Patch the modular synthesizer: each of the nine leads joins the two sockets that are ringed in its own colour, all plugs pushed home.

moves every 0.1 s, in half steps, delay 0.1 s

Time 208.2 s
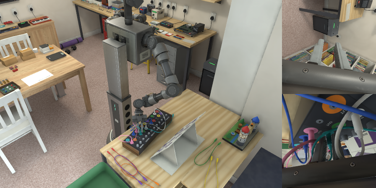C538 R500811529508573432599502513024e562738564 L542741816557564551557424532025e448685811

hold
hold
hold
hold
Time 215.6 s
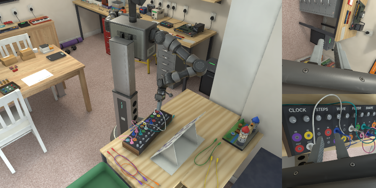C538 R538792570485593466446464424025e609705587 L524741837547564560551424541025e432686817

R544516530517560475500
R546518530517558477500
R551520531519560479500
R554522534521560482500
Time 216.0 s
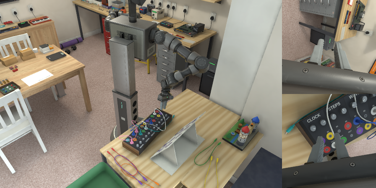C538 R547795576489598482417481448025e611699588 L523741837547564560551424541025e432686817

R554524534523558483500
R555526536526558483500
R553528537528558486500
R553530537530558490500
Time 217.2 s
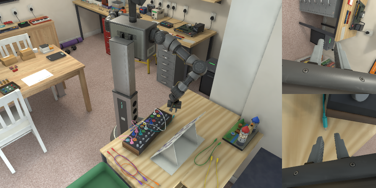C538 R570817592506597525402500522025e608709588 L523741837547564560551424541025e432686817

hold
hold
R500506497500508500500
R503516494500514500500
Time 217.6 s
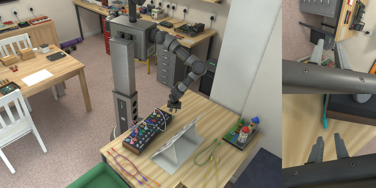C538 R570818591506597525403500524025e608709588 L523741837547564560551424541025e432686817

R503526492500520500500
R503530489500524500500
R503530492500520500500
R503526494500512500500
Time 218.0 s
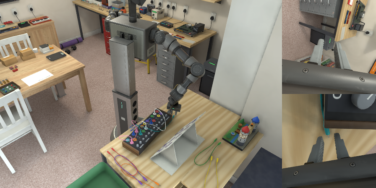C538 R571825590510596524408500539025e604714588 L523741837547564560551424541025e432686817

R500522497
R500520500500502500475
R500512500
hold
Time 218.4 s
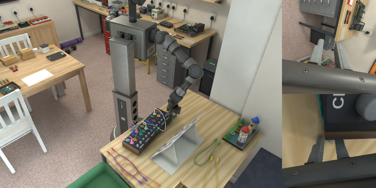C538 R571828589511596524408500540018e603716588 L523741837547564560551424541025e432686817

hold
R499502501
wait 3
R499490501
R500476503499498501500
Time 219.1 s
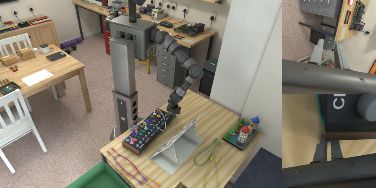C538 R571827589510596524408500540010e603716588 L523741837547564560551424541025e432686817

R506466509500492500500
R510466518500482500500
R511478523500464500500
R511488526500448500500
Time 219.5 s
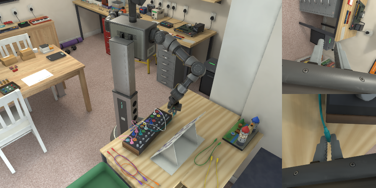C538 R573821593506597525402500522010e608710589 L523741837547564560551424541025e432686817

R515496530500438500500
R517498531500436500500
R515500530501438501500
R514502526500440500500
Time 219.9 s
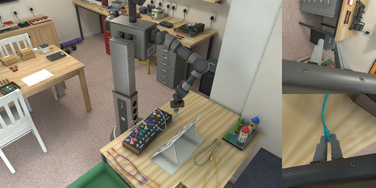C538 R575820599496597526402500483010e614704592 L524741837547564560551424541025e432686817

R511504520500448500500
R507506516499460501500e515490516
R507516513500478500500
R508528514
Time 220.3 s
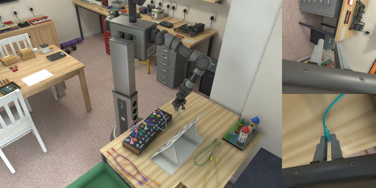C538 R578823603488597523411500454010e616702595 L524741837547564560551424541025e432686817

R506532509
R503528503499500501515
R500516500
hold
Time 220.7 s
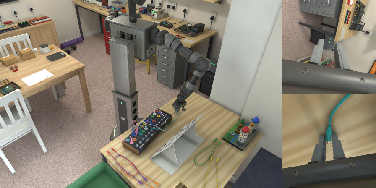C538 R578828603488597523411500454025e616706596 L523741837547564560551424541025e432686817

hold
hold
R500500500500500500497
R499500499500500500509
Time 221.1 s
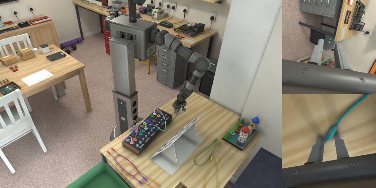C538 R578828603488597523411500454023e616706596 L523741837547564560551424541025e432686817

hold
hold
hold
hold
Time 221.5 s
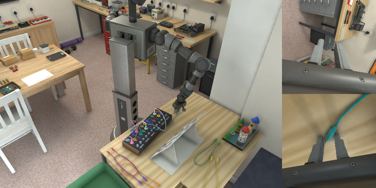C538 R578828603488597523411500454024e616706596 L523741837547564560551424541025e432686817

hold
R499484501
R497468503503504500500
R491464511508518503500
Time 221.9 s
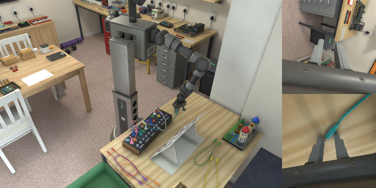C538 R578823604488596524410500457024e616703596 L524741837547564560551424541025e432686817

R484468521514534506500
R486468523520550506500
R491468514523558506500
R501468499523556503500
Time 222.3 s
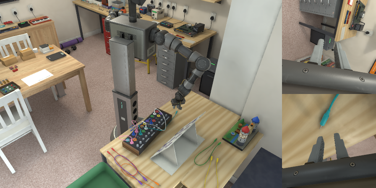C538 R575818607494592538401500486024e614704593 L523741837547564560551424541025e432686817

R511472480520552500500
R516482468516542499500
R513494462511530497500
R509512472506516497500
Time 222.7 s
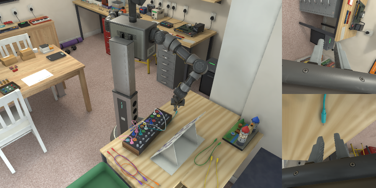C538 R578814602508587548401500516024e608708588 L523741837547564560551424541025e432686817

R503522486
R500518494e491522503
R500508497500500500500
hold
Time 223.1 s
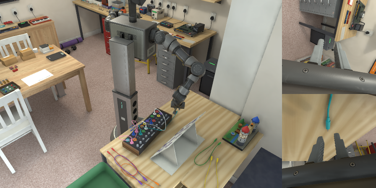C538 R578817600509587549402500519024e606712588 L523741837547564560551424541025e432686817

hold
hold
R499506501500508500500
R499516501500518500500
R497524500500526500500
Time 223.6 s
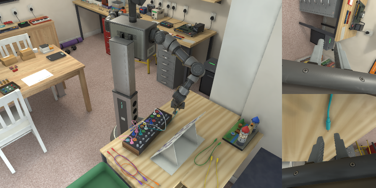C538 R578818600511587549403500523024e604714587 L523741837547564560551424541025e432686817

R499528499500530500500
R497528497500524500500
R497526500499516499500
R500526500499508499500
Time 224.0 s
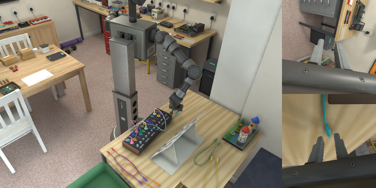C538 R578824600520587546408500540024e599719586 L523741837547564560551424541025e432686817

R500524500500502500476
R500514500500500500500
hold
hold
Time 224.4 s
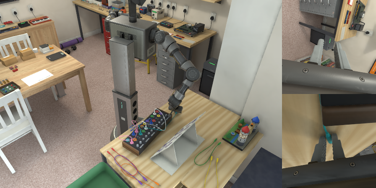C538 R578827600521587545409500542010e598721586 L523741837547564560551424541025e432686817

hold
hold
R504496487
R512488472
R522476448
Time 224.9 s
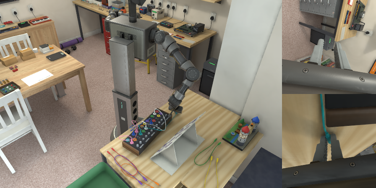C538 R579826597521587545409500542010e598720586 L523741837547564560551424541025e432686817

R527466431e495462472
R530450414e489446460
R528434403497500503500e493438462
R503418404490502510500e510428473
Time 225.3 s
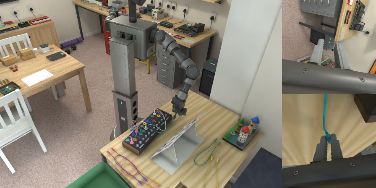C538 R585816580520587544409499542010e596710579 L524741837547564560551424541025e432686817

R477408411484506518500
R450408418476508527500
R431416419469506531500
R419420412464506532500
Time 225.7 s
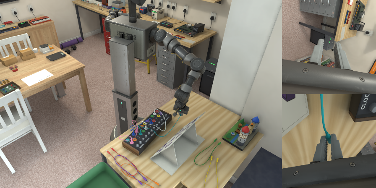C538 R576797562506596528412492547010e603695579 L523741837547564560551424541025e432686817

R414428407464504529500
R413438400464504529500e508482503
R413448395464502527500e499500499
R417466388464500524500e486514491
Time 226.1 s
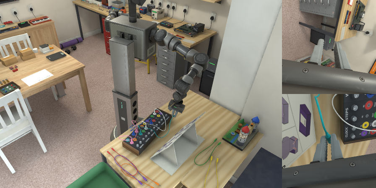C538 R556783538484599500416487552010e605691579 L523741837547564560551424541025e432686817

R419482383464500521500e475520483
R413492383463498520500e466528480
R407496386462494518500
R403498390462492518500
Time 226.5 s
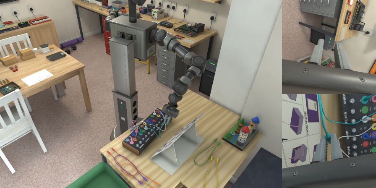C538 R540781517473594478417488554010e598696575 L524741837547564560551424541025e432685817

R402498395460490517500
R397496399459486515500
R396496403459482512500
R392494410455476511500e425562484
